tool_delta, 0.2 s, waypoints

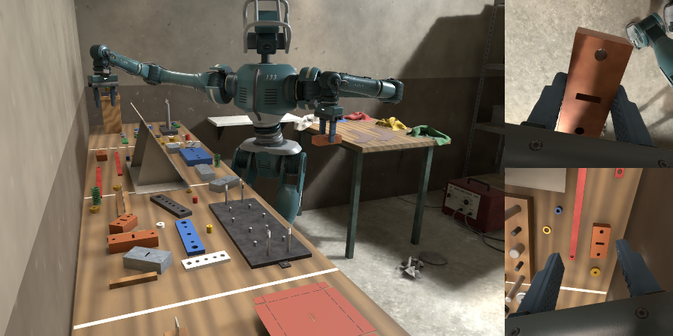R -617 233 1627, 0 100 1, -73 1 -68, 54. L 279 316 1389, 1 100 0, -45 0 90, 44. Base. Camera 1344, 0 30 95, 100 -1 0

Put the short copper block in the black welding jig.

R454499536499499517500 L500501496500500500490 B500500500
